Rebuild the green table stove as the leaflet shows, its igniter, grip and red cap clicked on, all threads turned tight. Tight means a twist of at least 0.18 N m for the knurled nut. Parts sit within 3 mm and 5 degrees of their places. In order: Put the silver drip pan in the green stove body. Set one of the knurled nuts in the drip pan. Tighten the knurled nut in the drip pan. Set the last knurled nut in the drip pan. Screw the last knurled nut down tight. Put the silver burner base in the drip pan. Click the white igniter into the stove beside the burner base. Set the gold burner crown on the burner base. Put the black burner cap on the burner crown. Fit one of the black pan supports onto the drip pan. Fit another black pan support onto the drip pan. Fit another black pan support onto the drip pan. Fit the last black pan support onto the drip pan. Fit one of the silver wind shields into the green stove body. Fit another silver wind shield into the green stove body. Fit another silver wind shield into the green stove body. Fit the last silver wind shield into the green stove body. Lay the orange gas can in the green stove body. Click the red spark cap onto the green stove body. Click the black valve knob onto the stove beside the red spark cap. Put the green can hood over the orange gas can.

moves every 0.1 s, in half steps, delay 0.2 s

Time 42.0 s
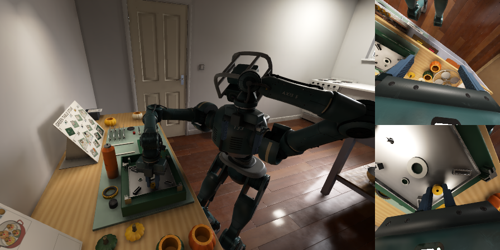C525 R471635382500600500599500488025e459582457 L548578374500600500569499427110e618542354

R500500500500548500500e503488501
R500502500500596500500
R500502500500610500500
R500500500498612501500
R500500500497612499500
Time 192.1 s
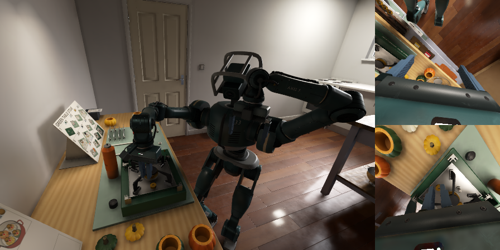C525 R469615373500600499402500521015e463575447 L560578390500600500582500443110e632542385

B485474543
B488479535
B492486524
B496493513
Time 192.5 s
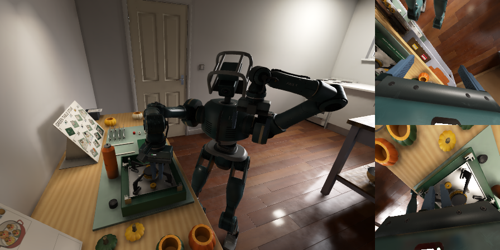C525 R479615372500600499400500506015e462575445 L566578404500600500590500456110e639542410

hold
hold
hold
hold
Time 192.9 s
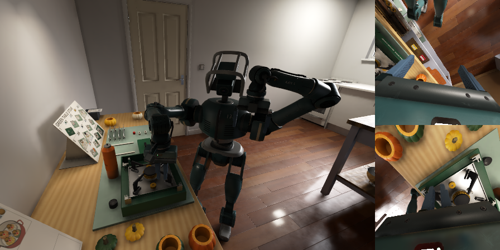C525 R482615372500600499400500501015e462575444 L568578408500600500592499460110e640542417

hold
R495494509
R489486518
R478486534500498500500
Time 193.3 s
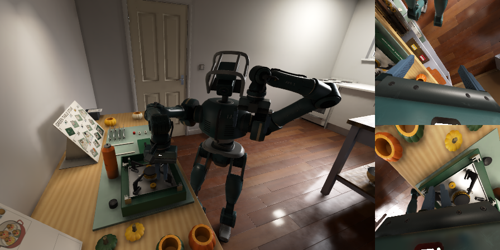C525 R482615372500600499400500501015e462575444 L568578408501600500592499460110e640542417

R468494550500496500500
R457500568500496500500
R447504581502496499500
R443508588502494499500
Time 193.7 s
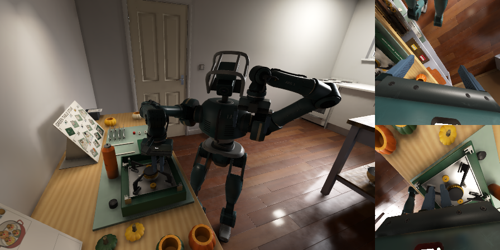C525 R478612379500600498400500499015e454575450 L568578408500600500592500460110e640542417

R442512590502494499500
R441514593502494499500
R441514593502494499500
R441514593502494499500
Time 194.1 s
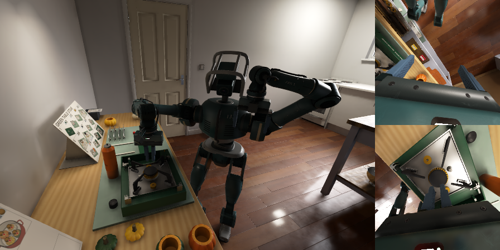C525 R464614401500600498400500495015e438577467 L568578408500600500592500460110e640542417

R441514593502494499500
R441514591502492499500
R439514592503492501500
R441514593503492501500
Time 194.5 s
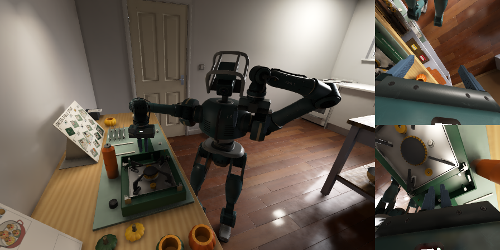C525 R451617422500600498400500490015e428582488 L568578408500600500592500460110e640542417

R441514593502494499500
R441514591500494500500
R441514591500492500500
R443512592502492499500
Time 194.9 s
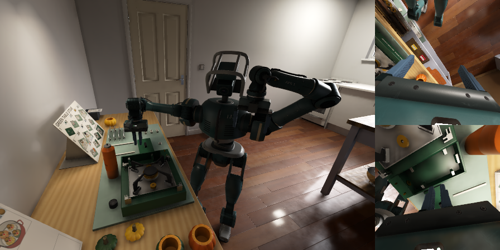C525 R438620442500600499401500485015e425588510 L568578408500600500592500460110e640542417

R441514593503494501500
R441514591503494501500
R441514593502492499500
R441514593500492500500e532526571 Le500500500
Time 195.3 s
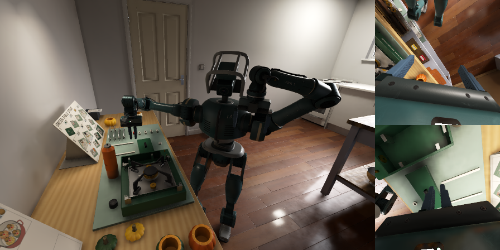C525 R425623463500600499402500479015e428594531 L568578408500600500592500460110e640542417

R441514591500494500500e534526564
R442514590500494500500e534520555
R443514592503494501500e537504556
R442514590501494502500e534482550
